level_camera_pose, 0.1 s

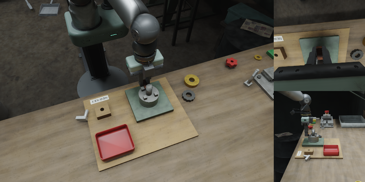R 16 544 433, 0 100 0, 94 0 33, 15. Camera 622, -2 81 58, 100 2 0
R504636358500600500594500533015

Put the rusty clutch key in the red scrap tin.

R504632358500600500594500534000
